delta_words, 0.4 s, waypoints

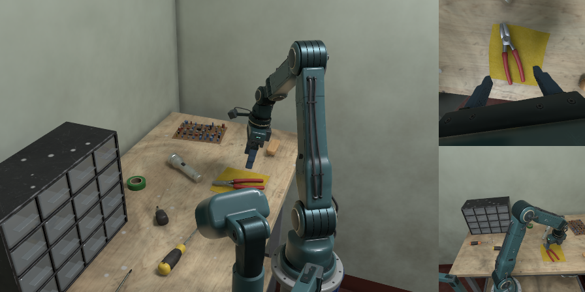R 101 693 1163, -19 98 1, 2 0 100, 79. Camera 804, 0 49 87, 100 -1 0

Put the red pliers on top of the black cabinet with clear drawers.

R left 1 down 9 away 1 tipleft 1 close 3
